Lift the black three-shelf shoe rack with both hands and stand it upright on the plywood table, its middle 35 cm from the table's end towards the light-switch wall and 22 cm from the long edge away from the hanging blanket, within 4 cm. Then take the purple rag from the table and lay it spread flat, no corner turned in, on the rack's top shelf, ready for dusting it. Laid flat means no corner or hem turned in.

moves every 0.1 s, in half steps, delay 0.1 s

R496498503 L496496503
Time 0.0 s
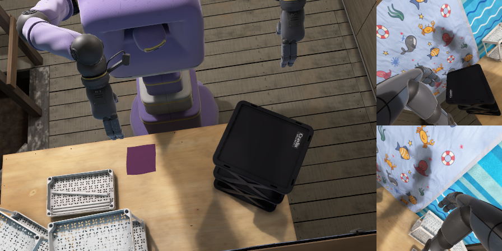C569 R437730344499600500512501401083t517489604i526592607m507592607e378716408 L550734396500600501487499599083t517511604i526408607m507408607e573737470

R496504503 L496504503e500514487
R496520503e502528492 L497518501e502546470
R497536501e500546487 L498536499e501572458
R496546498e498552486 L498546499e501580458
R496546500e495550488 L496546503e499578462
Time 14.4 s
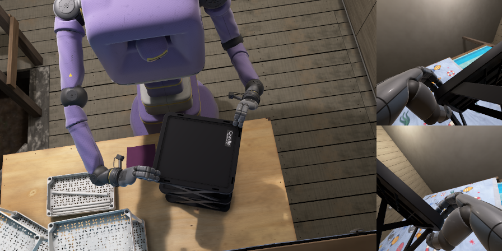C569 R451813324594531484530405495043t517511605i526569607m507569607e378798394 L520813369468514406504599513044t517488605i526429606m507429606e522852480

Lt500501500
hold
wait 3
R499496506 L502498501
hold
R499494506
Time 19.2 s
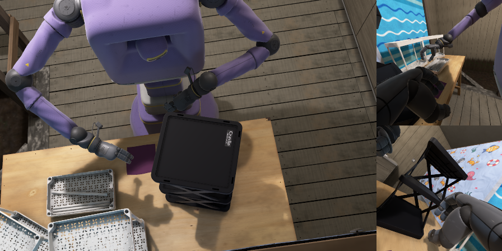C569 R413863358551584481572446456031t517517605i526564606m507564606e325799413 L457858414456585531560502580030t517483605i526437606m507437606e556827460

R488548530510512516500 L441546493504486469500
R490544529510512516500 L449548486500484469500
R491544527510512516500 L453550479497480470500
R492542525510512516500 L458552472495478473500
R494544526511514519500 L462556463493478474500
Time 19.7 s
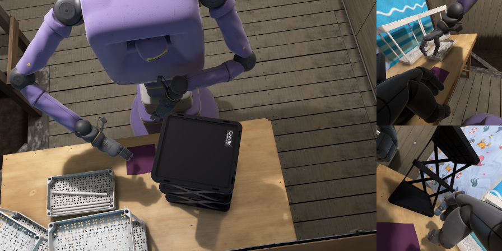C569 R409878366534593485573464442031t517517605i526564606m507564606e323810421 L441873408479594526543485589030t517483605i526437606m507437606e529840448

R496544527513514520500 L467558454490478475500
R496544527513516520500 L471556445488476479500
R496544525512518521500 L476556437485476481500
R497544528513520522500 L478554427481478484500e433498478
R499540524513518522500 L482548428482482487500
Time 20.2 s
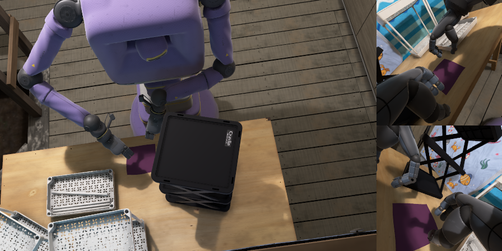C569 R407890372515599492569484429031t517517605i526564606m507564606e325818426 L434888393493599514522488597030t517483605i526437606m507437606e512843444

R500534522513516520500e522530504 L488538434483486489500
R501524516509512513500 L494528450486490493500
R501516512506508510500 L498516468490494497500
R501506507 L499506484494498499500
R502500505501502503500
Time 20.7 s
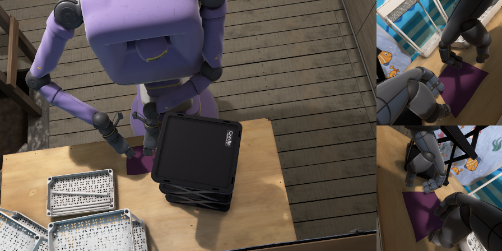C569 R407897376501600500561500421031t517517605i526564606m507564606e330825427 L432897378500600501511499599030t517483605i526437606m507437606e499841440

L502498501
hold
R502498501
hold
L504498502
L505498503
hold
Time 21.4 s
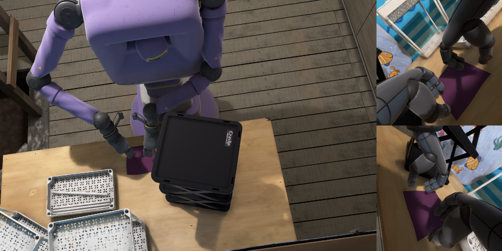C569 R406898377500600500561500421031t517517605i526564606m507564606e330825427 L432897378500600500511500599030t517483605i526437606m507437606e499841440

hold
hold
R503504504500498500500 L500506504500498500500
R505512507500496500500 L496514507500496500500
R506522510500494500500 L494524513500494500500e489498499
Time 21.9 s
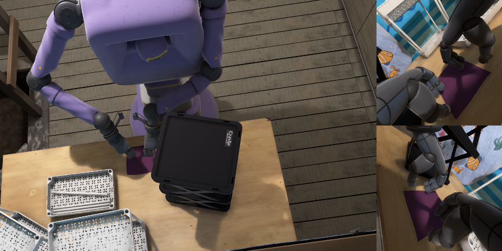C569 R407899377500600500562500421031t517517605i526564606m507564606e330825427 L432899378500600501510499599030t517483605i526437606m507437606e499841440

R506530510500494500500 L493530514499494502500e488492492
R505530507500494500500 L496530509497496501500e489490490
R504526504 L496526507e490490488
R503518504 L500518504500498500500e492492489
R503510504 L501510503e496494491
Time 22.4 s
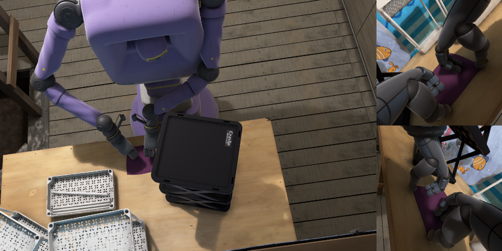C569 R408906378501600500565500424031t517517605i526564606m507564606e334828428 L430906380500600499506501600030t517483605i526437606m507437606e496839438

R501506503499500502500 Le496498496
Lm500499500
Lm500498501
Li500498501
hold
Rt501505500i500497500m500499500 L502508505t501495500i500502500m500501500
R500502504t501510499i500494499m500497500 L502506505t501490499i500505499m500502500
Rt501513498i500492498m500496499 L500504504t501487498i500508498m500504499
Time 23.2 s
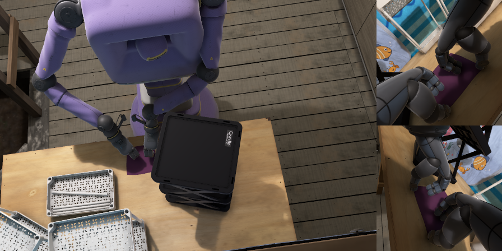C569 R408906378500600500565500424031t516516605i526563606m507563606e334829428 L430906380500600499506501600030t516483605i526438606m507438606e496839437

R501502503t501512497i500492498m500496499 Lt501487497i500508498m500504499
Rt501509498i500493498m500497499 Lt501490498i500507499m500503500
Rt500506499i500494499m500498500 Li500506499m500502500
Rt500504500m500499501 Lt500497500m500501501
R501500503t500503500i500495500m500499501 Lt500497499i500505499m500501500
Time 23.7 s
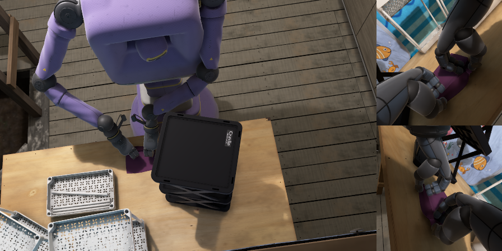C569 R408907378500600500565500424009t518531603i526556604m507556605e334829428 L430906380500600499506501600008t518469603i526445605m507445605e496839437

R501500503t500503499i500495499m500499500 Lt500497499i500505499m500501500
R501500503t500503499i500494499m500498500 Lt500497499i500505499
Rt500503500 Lm500501501
R501500503t500502500 L501500503t500498500
Rt500502500i500496499m500499501 Lt500498500i500504500m500500501
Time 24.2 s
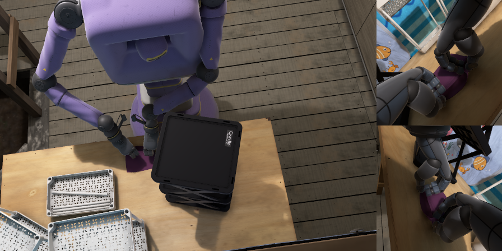C569 R409907378500600500565500424001t518535602i526551604m507551604e334829428 L430906380500600499506501600001t518465602i526449604m507449604e496839438

R501500503t500503499i500495499 L501500503t500497500m500500501
R503500504 Li500504499m500500501
Rt500504499i500495499m500499500 L500502504t500497499i500504499
R503500504 Lt500496499i500505499m500501501
Rm500499500
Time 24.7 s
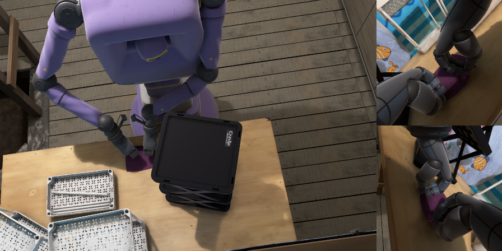C569 R409907378500600500565500424000t518535603i526550605m507550605e334829428 L429906380500600499506501600000t518464603i526451604m507451604e495839438

Rt500505499i500495498
Rm500499500 L503502504i500505498m500501500
Lt500495498
Ri500495498m500498500
Rt500505498i500494498
hold
R501496503 L501498503
R503490504t500506498 L498492504
R504472502 L498476504
R506454501 L497456501e514484480
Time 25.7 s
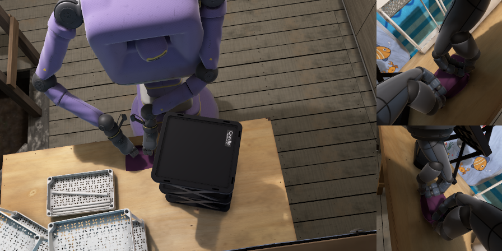C569 R409906379500600500565500424000t517535604i526549605m507549605e334829428 L429905380500600500506500600000t518464603i526452605m507452605e495839437

R505436503i500494498m500498500 L500438500e522474469
R504426502 L501426503e523476471
R504422502 L501424503e521480477
R501426503t501507497m500498499 L501426503
R501444503i500494497 L502442501
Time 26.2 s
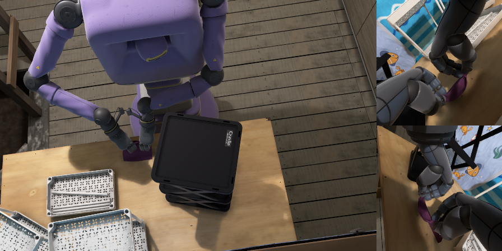C569 R410888379500600500565500424000t517535604i526548606m507548606e329822426 L429888380500600500506500600000t518464603i526452605m507452605e500834431

R502462501 L502462501
R502480501m500498499 L502482501
Rt500507498
L501498503
hold
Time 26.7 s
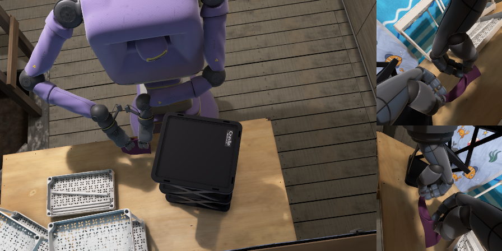C569 R410881379500600500565500424000t518535604i526548605m507548605e327819424 L429881380500600500506500600000t518464603i526452605m507452605e502832429

hold
hold
R504498502
R504500500
hold
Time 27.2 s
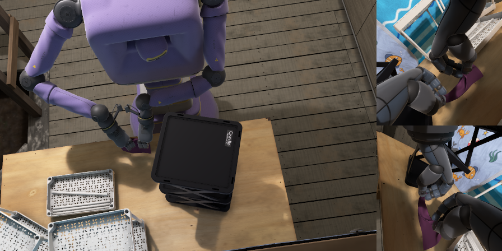C569 R410881378500600500565500424000t518536604i526548605m507548605e327819424 L429881380500600500506500600000t518464603i526452605m507452605e502832429

hold
hold
hold
hold
R502494501 L502494501
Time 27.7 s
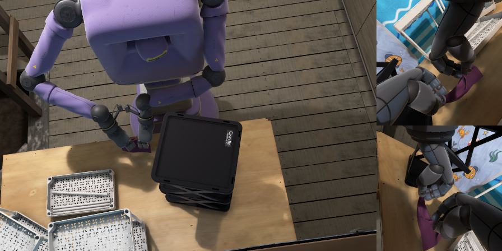C569 R410881378500600500565500424000t518536604i526548605m507548605e327819424 L429881380500600500506500600000t518464603i526452605m507452605e502832429

R503484499498502499500 L503484499499502502500
R502470496 L503470495497504501500
R504448491497504496500 L505448489496504500500
R506426487496508496500 L507428481496506500500e515470474
R505408485494510495500 L509408478495510502500e519460467
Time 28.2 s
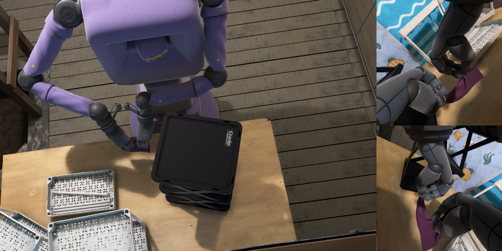C569 R411871376502600498562497422000t518536604i526548605m507548605e326816423 L429871377500600497510503600000t518464603i526452605m507452605e504828426

R505396480493510496500 L507394477493512501500e517458466
R505390480493512496500 L505390476493512501500e514456467
R504390482492512494500 L505390476493512501500e512452468
R504390484492512494500 L505390476493514501500e508448470
R503390486493514496500 L503390477493514501500e505446471
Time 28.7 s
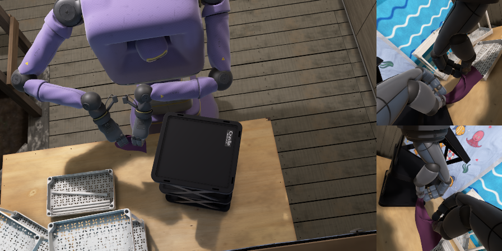C569 R412845370506599491554489416000t517536604i526548605m507548605e325809419 L431845371498600492520509598000t518464603i526452605m507452605e508818419

R504390484493514496500 L503390477495514502500
R502390483493514496500 L504390475495514502500
R503390481493514496500 L502390474494514504500
R505390480493514496500 L503392472494514504500
R506392479495514497500 L507392472494514504500e501438480
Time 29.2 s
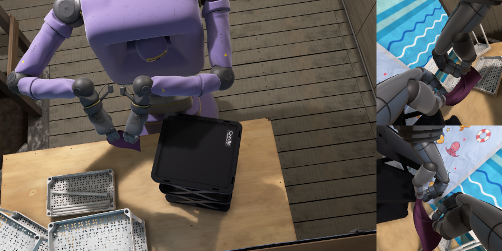C569 R412812364508598483540481410000t517536604i526548605m507548605e329797410 L431812362495599486534515593000t518464603i526452605m507452605e508801411

R510394476495514497500 L511394470492514503500e502436483
R517396470494514499500 L518396464493514501500
R523398467494512499500 L524400461495512502500
R537406462495512497500 L537408458494512504500
R549418460496512498500 L549418455494512504500
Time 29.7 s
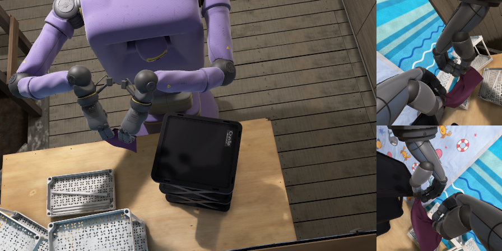C569 R416787355507597477529476407000t517536604i526548605m507548605e338786401 L435787352491598482544520588000t518464603i526452605m507452605e509787408

R564432456496510500500 L566434453496508504500
R577446453496508500500 L578448452496506503500
R588466452498506499500e597472475 L589466455495506502500
R596480456e606478481 L597480459
R603494460500502500500e598478491 L601494459497502501500
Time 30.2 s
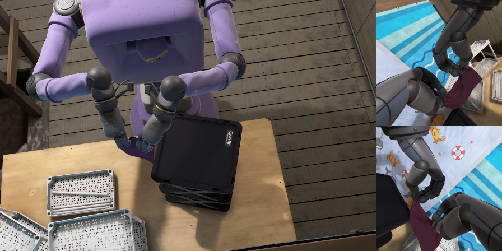C569 R439773341506597475522475406000t517536604i526548605m507548605e366773391 L458773338487597479550525583000t517464603i526452605m507452605e519778409

R604502462498502499500e592466499 L601502463497504501500
R602512466498502499500 L603514469
R600514469 L601516472
R590524480500500500500 L590524480
R578530492503500499500e580486520 L578530492503500499500
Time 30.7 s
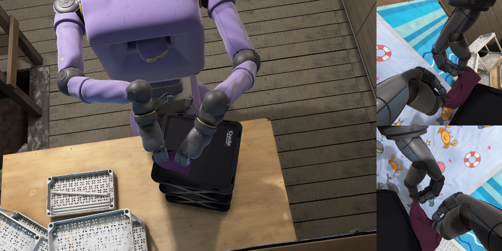C569 R465776332505597475521475405000t517536604i526548605m507548605e388766392 L483776329486597478551526582000t517464603i526452605m507452605e528780411

R556540508504500500500e553484515 L555538510504500496500
R538544523506500501500e529490510 L535546524507500495500
R520550537511500501500e508494502 L517550538510500494500
R511554546513500502500e496498498 L508552546511500492500
R505554552514500503500 L505554552513500491500
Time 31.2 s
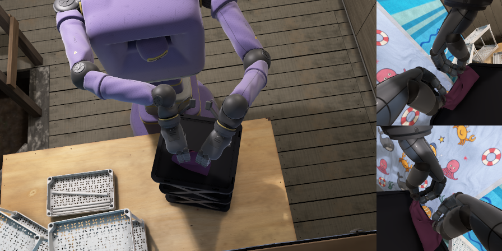C569 R477790339503598483521483404000t517536604i526548605m507548605e399763396 L495790336491599485552517583000t517464603i526452605m507452605e539789418

R506552555515500501500e498500499 L507550553513500491500e530524524
R507546553515500501500 L507544553513500493500
R505538552514500503500 L507538553513500493500m500501500
R505534545514500503500 L507532544511500492500
R501526534510500503500 L504526533509500496500
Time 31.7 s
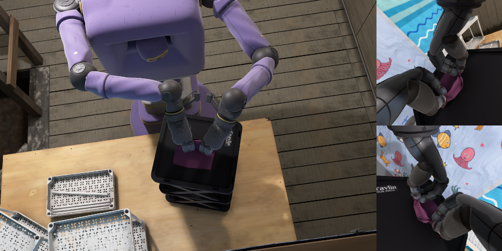C569 R479803352501600497521496402000t517536604i526548605m507548605e399765395 L498803349498600497553504585000t517464603i526452605m507452605e547795424

R500522522506500501500 L503520521506500496500
R497518514504500500500 L500516513
R498512508 L499512506
R496508503 L496508503
R497504501 L497504501
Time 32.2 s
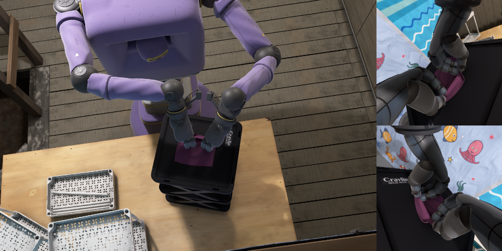C569 R480808356500600500521500402000t517536604i526548605m507548605e399767395 L499807352500600499553501585000t517464603i526452605m507452605e549797426

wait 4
R496502503 L498502504t500495499
R496502504t500501499i500499499m500501500 L500502504t500501501i500500499m500497501
R495502506t500493501i500505501m500506501 L502502505t499508502i500494501m500494501
R496502507t500489502i500508501m500508501 L501502507t499512502i500491502m500491502
R496502507t500484502i500511501m500511501 L501502507t499515502i500490502m500489502
